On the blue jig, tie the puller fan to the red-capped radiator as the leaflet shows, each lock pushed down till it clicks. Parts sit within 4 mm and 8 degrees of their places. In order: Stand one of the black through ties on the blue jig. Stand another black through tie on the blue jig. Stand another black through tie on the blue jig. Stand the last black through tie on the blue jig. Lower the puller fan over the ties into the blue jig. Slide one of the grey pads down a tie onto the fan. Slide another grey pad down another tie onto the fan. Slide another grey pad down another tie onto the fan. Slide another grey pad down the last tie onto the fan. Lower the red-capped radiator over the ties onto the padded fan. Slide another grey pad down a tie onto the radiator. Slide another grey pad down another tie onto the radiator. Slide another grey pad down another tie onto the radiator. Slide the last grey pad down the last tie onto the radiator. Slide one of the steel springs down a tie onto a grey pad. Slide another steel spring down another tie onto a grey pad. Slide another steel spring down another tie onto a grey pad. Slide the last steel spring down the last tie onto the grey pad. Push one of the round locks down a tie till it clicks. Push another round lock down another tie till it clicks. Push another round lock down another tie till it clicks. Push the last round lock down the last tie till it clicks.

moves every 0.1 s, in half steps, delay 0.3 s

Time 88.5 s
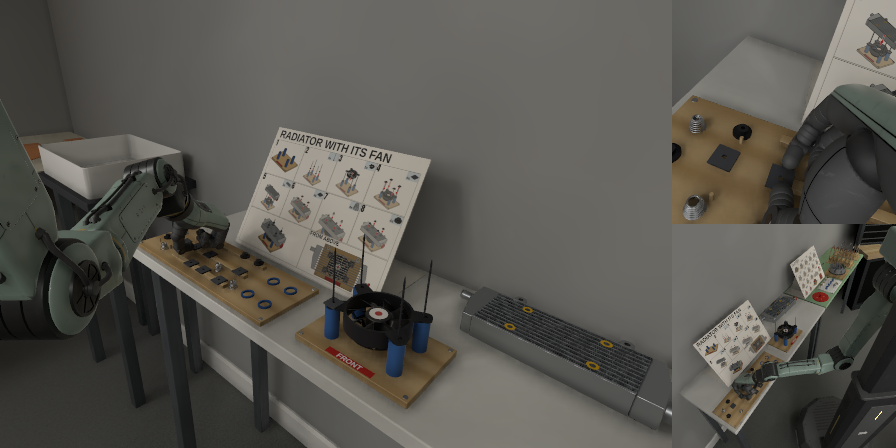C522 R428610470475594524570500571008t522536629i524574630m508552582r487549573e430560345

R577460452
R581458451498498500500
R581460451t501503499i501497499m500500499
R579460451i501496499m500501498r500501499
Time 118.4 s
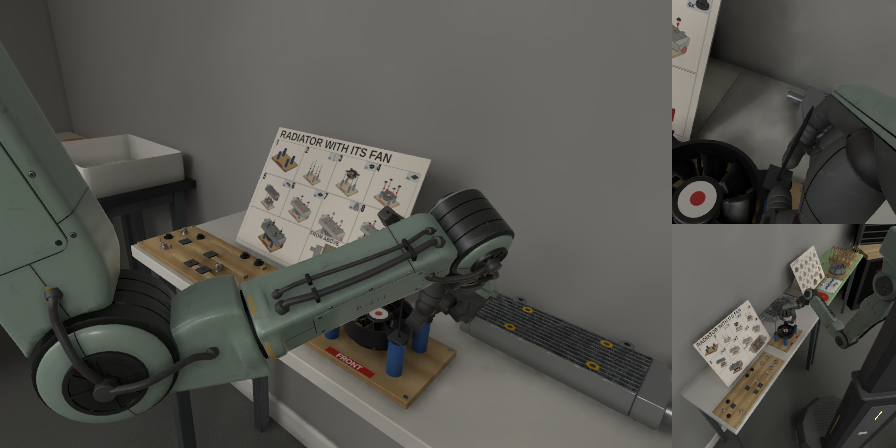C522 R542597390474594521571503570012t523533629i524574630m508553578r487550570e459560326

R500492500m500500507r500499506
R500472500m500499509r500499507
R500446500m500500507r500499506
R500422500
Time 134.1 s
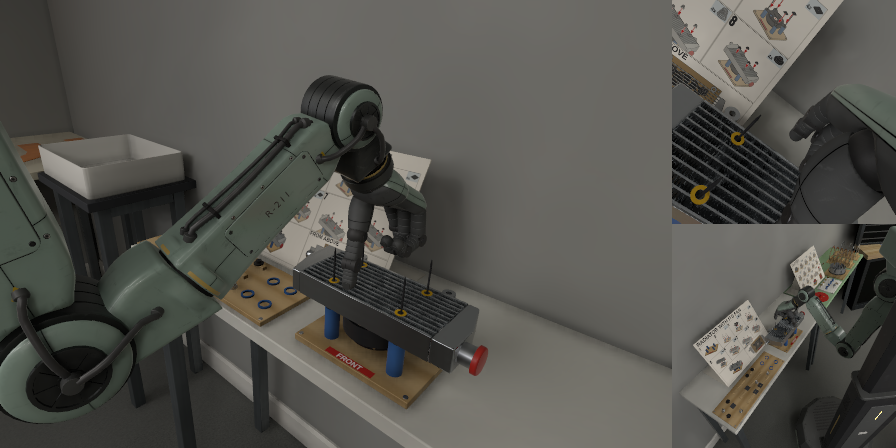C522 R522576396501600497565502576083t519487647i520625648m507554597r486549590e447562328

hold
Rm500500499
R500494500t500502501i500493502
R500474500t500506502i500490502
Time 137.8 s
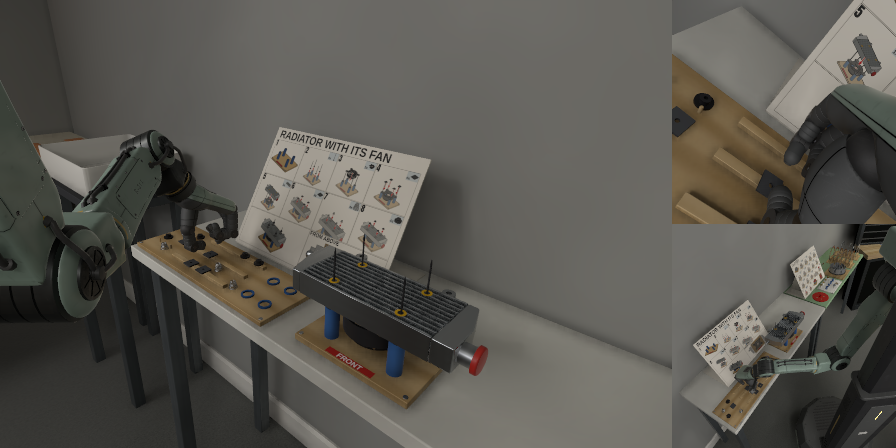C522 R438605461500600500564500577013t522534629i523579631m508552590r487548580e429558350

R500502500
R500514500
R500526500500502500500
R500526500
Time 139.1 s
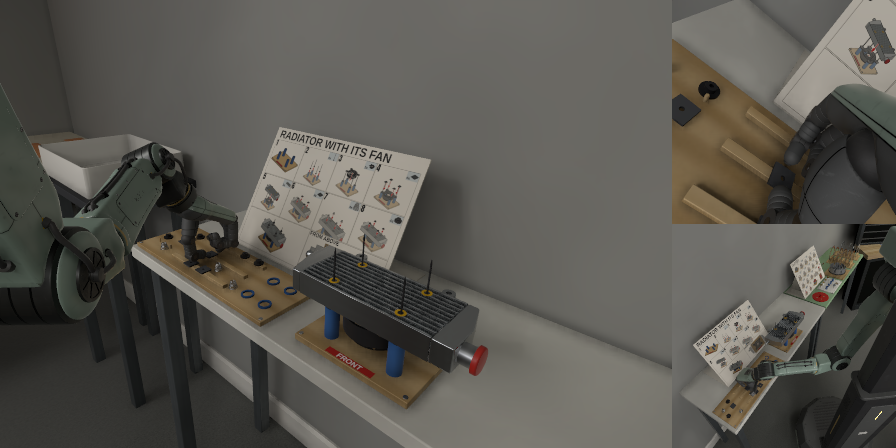C522 R438611461500600500564500577012t522534629i523579631m508552590r487548580e429559350

Rt500500499i500498499m500500498r499500499
Rt500502498i500497498m500499496r500500496
Rt500504498i500496498
Rm500500496r500500496
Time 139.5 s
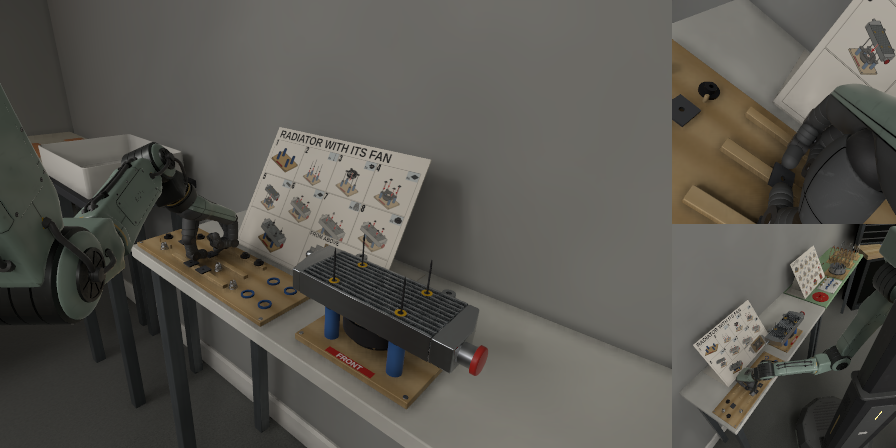C522 R438611461500600500564500577008t522536629i524574631m508552590r487548580e429559350

Rm500500496r500500497
Rm500500496r500500497
Rt500503499m500500496r500500497
Rm500500496r500501497
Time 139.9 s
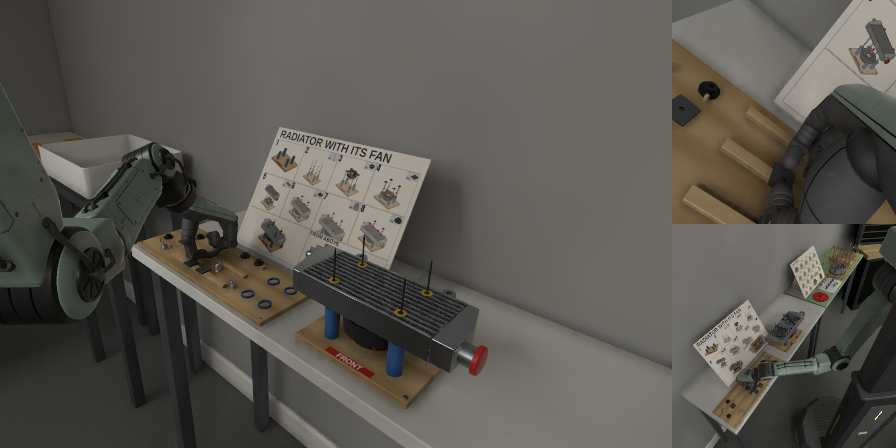C522 R438611461500600500564500577008t522536628i524574631m508552585r487548576e429559350

hold
Rm500501498r500501498
R502492498
R505478495r500501498
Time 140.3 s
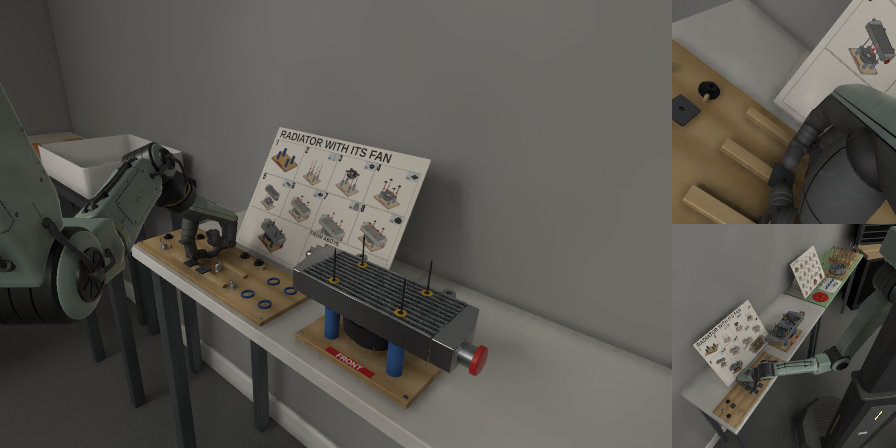C522 R438611461500600500564500577008t522536629i524574631m508552580r487549572e429559350

R521468482
R542466462
R556466447
R565464442
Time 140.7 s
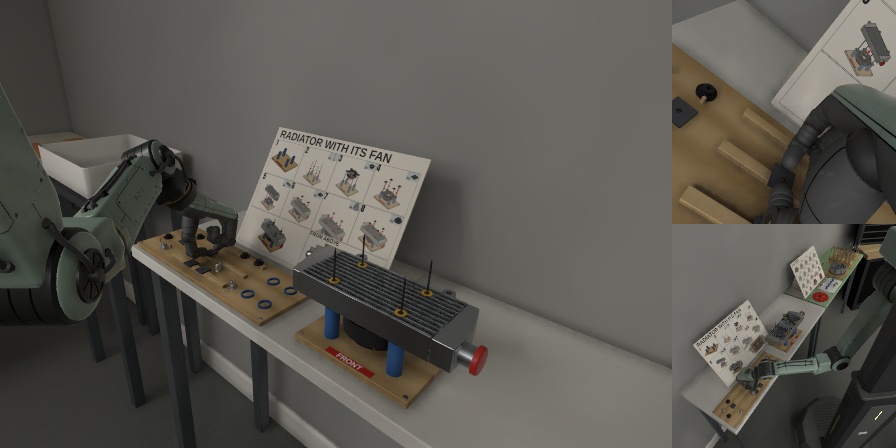C522 R439608461500600500564500577008t522536629i524574631m508553578r487550570e429559349

R568464439500502500500
R568464439
R566464439498502500500
R568462439
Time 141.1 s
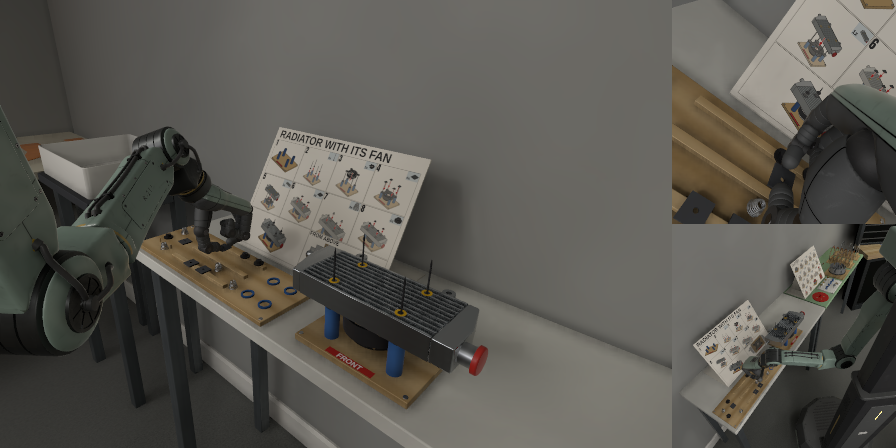C522 R450600451500600500564500577008t522536629i524574631m508553578r487550569e432561340

R568462439498502498500
R568464439
R568464439498502500500
R568462439
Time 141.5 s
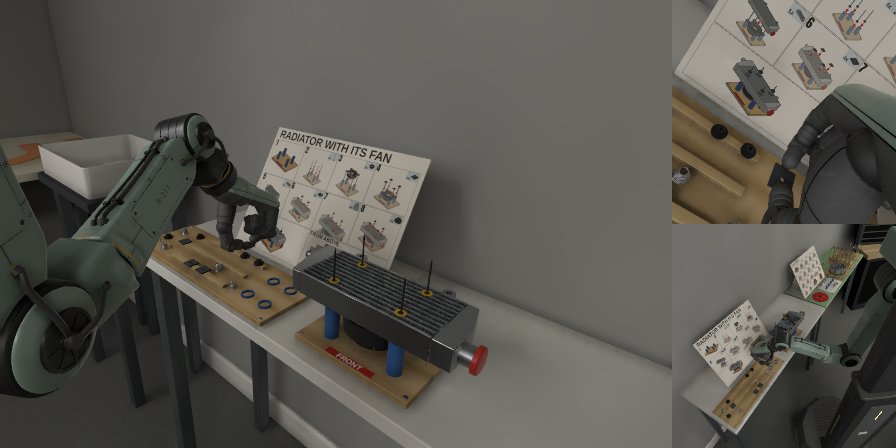C522 R465592437499600501565500576008t522536629i524574631m508553578r487550569e434563331

R567462441498504500500
R569464441
R568464439
R568462439
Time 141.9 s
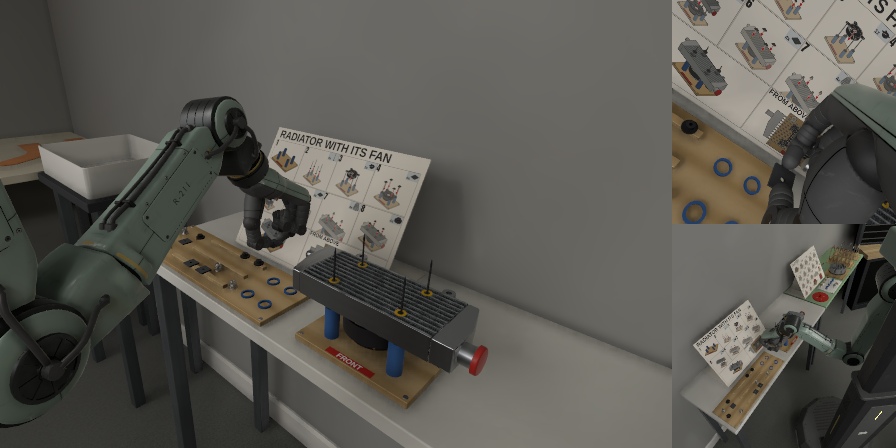C522 R481583423499600500566501575008t522536629i524574631m508553578r487550569e435564326

R565462442498502498500
R563464444
R553472454
R537480467
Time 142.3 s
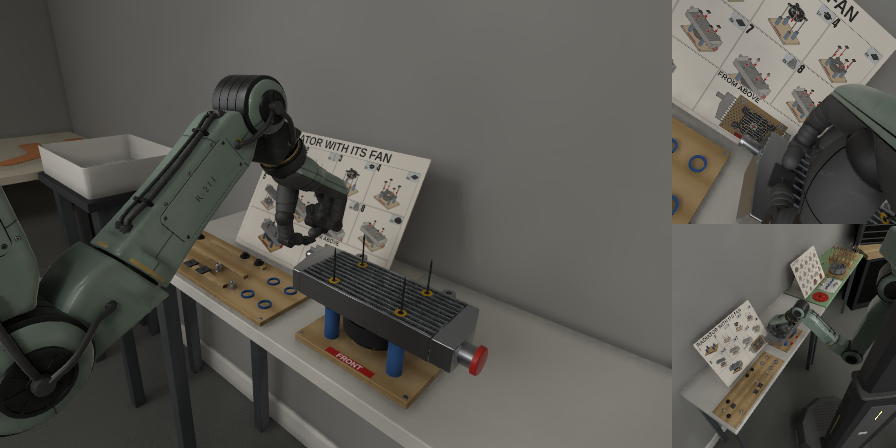C522 R496575410499600500567501574008t522536629i524574631m508553578r487550569e438564325

R521488482
R509494494500502500500
hold
hold
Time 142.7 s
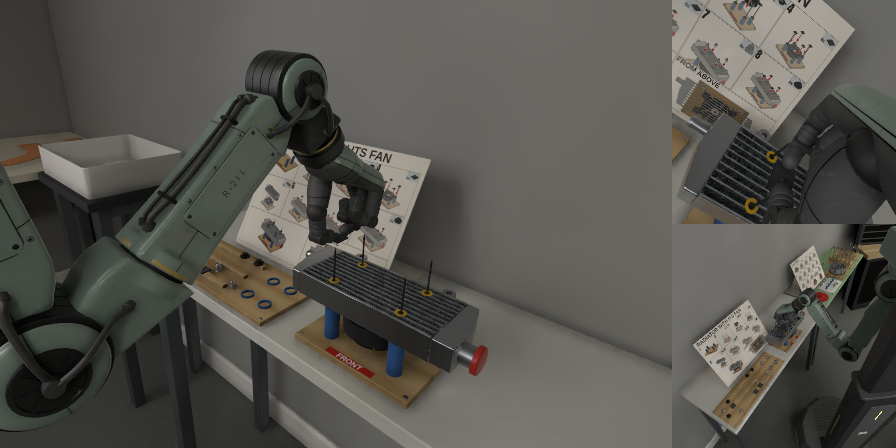C522 R507569399499600500567501574008t522536629i524574631m508553578r487550569e442563326

R491506497498500500500
R487510494
R489510496498500500500
R493510497
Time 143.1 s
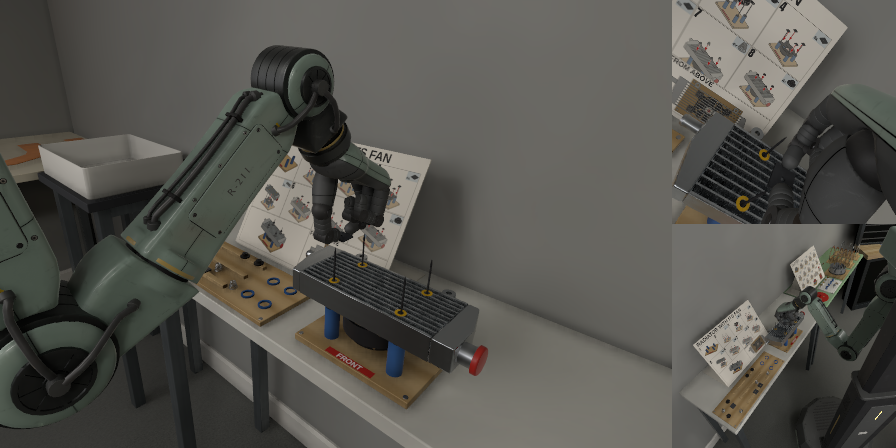C522 R509568399499600500568501573008t522536629i524574631m508553578r487550569e443563327

R498514498
R500518500500500502500
R500524500
R500534500
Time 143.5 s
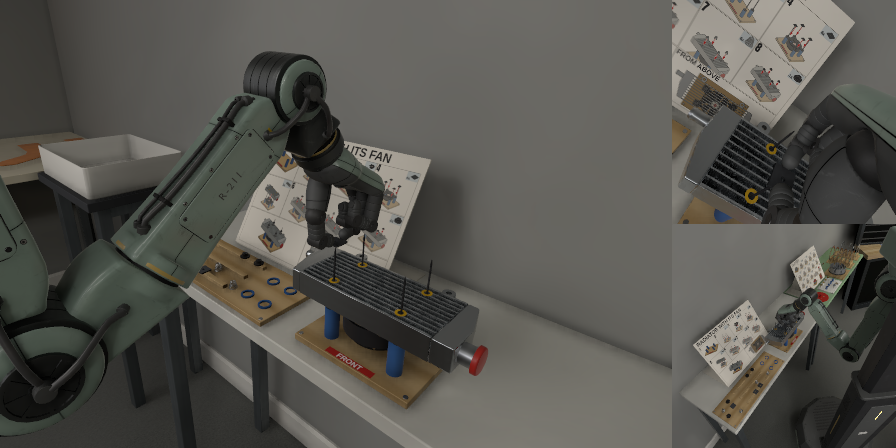C522 R506570397499600498568502573008t522536629i524574631m508553578r487550569e441563325

R500548500
R500558500
R500546500
R500530498
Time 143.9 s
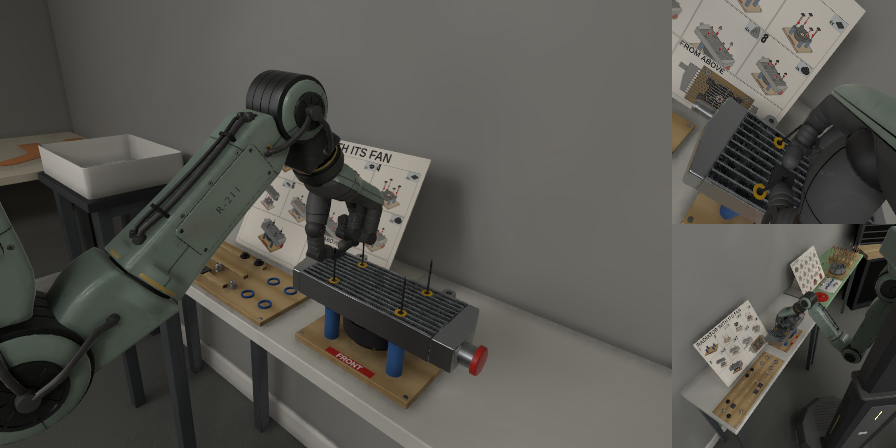C522 R506576398498600498568503573008t522536629i524574631m508553578r487550569e438564323

R500514498
hold
hold
Rt500502499i500498499
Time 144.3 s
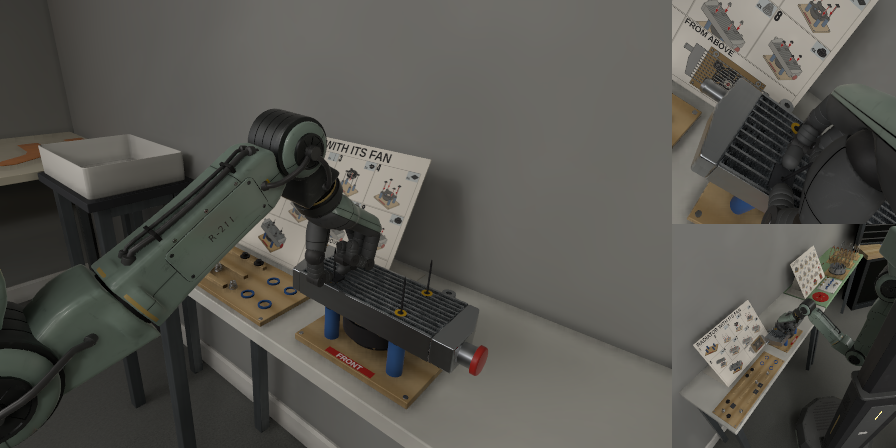C522 R506586397498600498568503573008t522536629i524574631m508553578r487550569e434564319

Rt501500500i500499500
Rt500499500i500501500
hold
Rt500498500i500502500
Rt500498500i500502500
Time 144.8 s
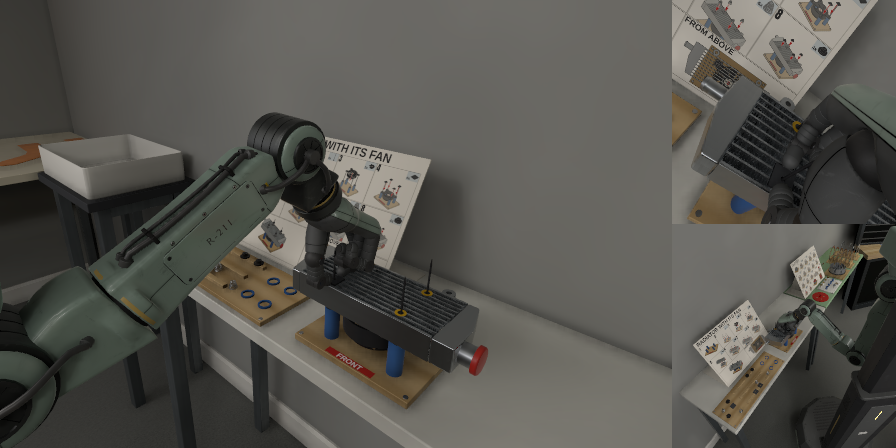C522 R506586397498600498568503573009t523536629i524574630m508553578r487550569e434564319

Rt500498500i499504500
Ri499504501
Ri499504501
hold
